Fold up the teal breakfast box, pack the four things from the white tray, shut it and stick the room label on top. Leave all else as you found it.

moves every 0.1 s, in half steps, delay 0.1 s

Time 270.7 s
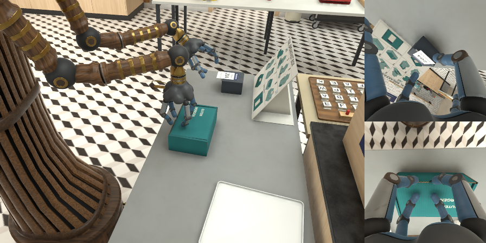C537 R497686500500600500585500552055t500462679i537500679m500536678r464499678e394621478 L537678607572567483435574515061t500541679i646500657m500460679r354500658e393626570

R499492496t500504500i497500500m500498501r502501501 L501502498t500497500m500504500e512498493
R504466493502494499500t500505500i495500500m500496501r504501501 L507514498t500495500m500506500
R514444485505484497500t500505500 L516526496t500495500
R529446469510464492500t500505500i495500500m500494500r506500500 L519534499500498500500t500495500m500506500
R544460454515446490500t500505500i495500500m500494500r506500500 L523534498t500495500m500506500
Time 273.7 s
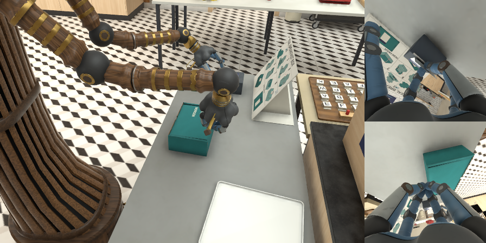C537 R532670469499590544464459584001t500489680i511500681m500510681r488500681e429606459 L551686605573567484435574514000t500508677i632500669m500492678r370500669e408621569

Rm500492495r508499495 L494456498t500495497i492500505m500511494r508500505
Rr508499495 L488442497501500498500i492500505r508500504
Rt500505497 L478430490500500494500i491500505r509500504
L465426461498502491500i494500503r508500504
Ri492500496 L458432426498502491500
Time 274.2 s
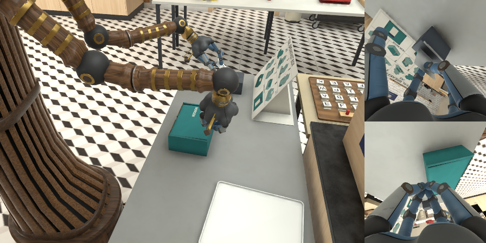C537 R531670469499590544464459584001t500489680i512500680m500510680r488500680e429606459 L547669602575564484437577514000t500508677i620500676m500493679r382500675e399625568

L455456397498502491500i497500501
Rr507499496 L458480381498502493500
Ri493499496m500493496 L462494374498502493500i497500501
Rt500504497 L462500372498502493500
L462502374498502493500
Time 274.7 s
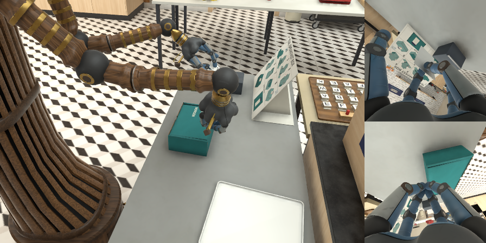C537 R531670469499590544464459584002t500489680i512500680m500510680r488500680e429606459 L536663570578560483442580513000t500508677i616500677m500493679r385500677e377630567

L462500374498502491500
L461500376498502491500
L459500375498502493500
L461500376498502493500
L461502376498502493500
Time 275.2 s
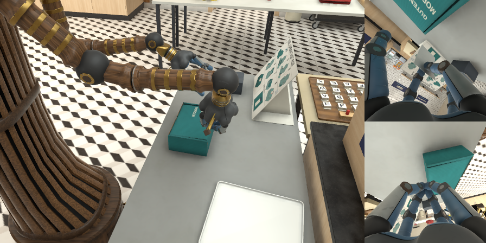C537 R531670469499590544464459584002t500489679i512499680m500510680r488499680e429606459 L525663536582554481447584513000t500508677i615500677m500493679r385500677e365631569

R498498499r506499496 L459504375498502493500
Ri494499496 L458506379498502493500
Rm500494496 L460510388497502495500
L465512399499502496500
Rt500504497 L470510419499502496500
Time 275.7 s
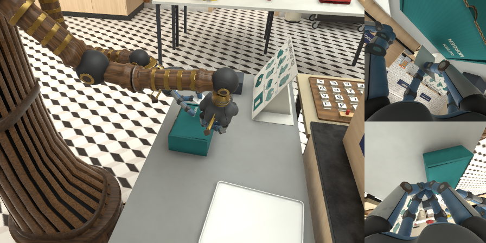C537 R531670469499590544464459584002t500489679i512499680m500510679r488499680e429606459 L515665504585549480452587512000t500508677i615500677m500493679r385500677e363632567

L478508442
Rm501494497 L488504470
hold
Rt500504498
Rt500499500i499499500m500500499r500499500 L497498503
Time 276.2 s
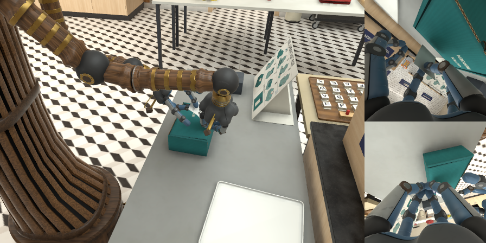C537 R531670469499590544464459584002t500488679i512499680m500510679r488499679e429606459 L512667495585549479453587512000t500508677i615500677m500493679r385500677e364631566

Rt500502500i498499500r502500500
Rm500499499
R498498501t500503499i497500499r503500499 L499500504
R497498503t500501498i499500498m500501499r500499498 L501500504
Rt500502497i495499496m500497497r505499496
L498498501
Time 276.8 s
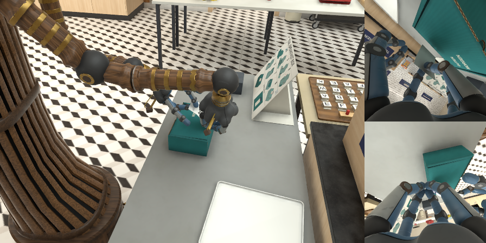C537 R531670469499590544464459584005t500487679i513499680m500512679r487499680e429606459 L512667496585549479453587512000t500508677i615500677m500493679r385500677e364631566

hold
hold
hold
hold
hold
hold
hold
Rm501497498
hold
Rm501497499
hold
hold
hold
hold
hold
hold
hold
Rm501497498
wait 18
Ri496500497
hold
Rm501496499
hold
hold
Ri495500498
Rm501497498
hold
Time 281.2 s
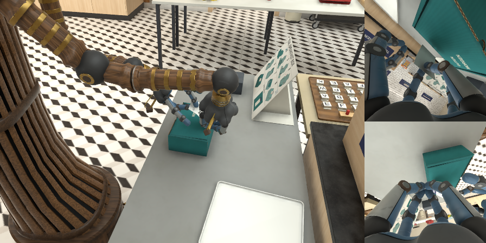C537 R531670469499590544464459584003t500487678i512499679m501510678r488499679e429606459 L512667496585549479453587512000t500508677i615500677m500493679r385500677e364631566

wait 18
L499510502
R497498503 L499520504501502498500
R493504519 L491520504
R488512536 L482518505
R484516550500502500500 L480516505
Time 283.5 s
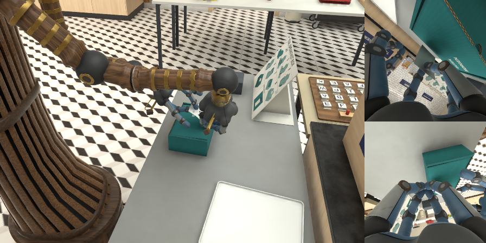C537 R531671472499590544464459584003t500487678i512499679m501510678r488499679e428607460 L511671497585548478454588512000t500508677i615500677m500493679r385500677e362632567

R483520555 L482516505
R482524557e485506525 L482518504
R480524557e483506524 L484520504
R480524551e483508518 L487520503
R479524540500502500500 L487520503
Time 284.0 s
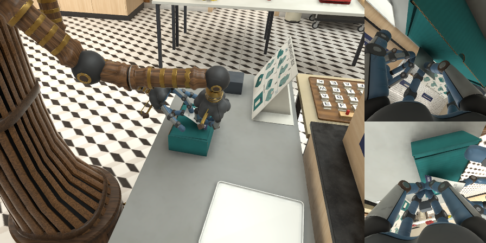C537 R526677487499590544465459584003t500487678i512499679m501510678r488499679e422610466 L507676498585548478454588512000t500508677i615500677m500493679r385500677e359632569

R481522530 L487518501
R485518523 L491514502
R488518513 L494510500
R491518504 L496508501
R496516499
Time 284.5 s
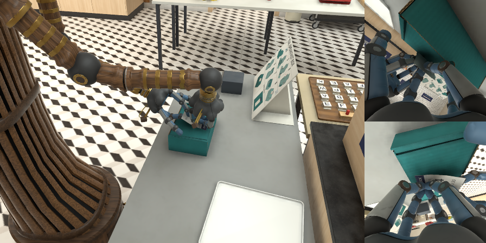C537 R523684493499590544465459584003t500487678i512499679m501510678r488499679e419612468 L505681498585548478454588512000t500508677i615500677m500493679r385500677e358632570

R496514499t500503498i494500496m501495497r506499496
Rt500505497i489499494m501490494r511499494
Rt500506497i487499493m500488493r513499493 Lt500494496m501510494
Rt500506498
Ri487499494m500488494
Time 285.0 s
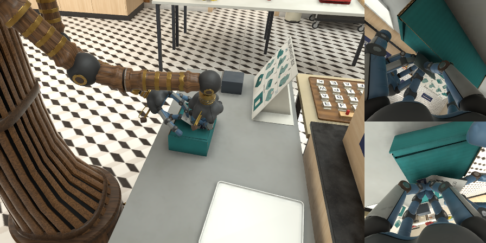C537 R523685493499590544465459584001t500490676i511500678m500511678r489500678e419612467 L505681498585548478454588512000t500508677i615500677m500493679r385500677e358632570

Ri486499493r513499493 L498498499
Rt500506497
Rr514499493
Rm500487493 L499498498
Ri486499493
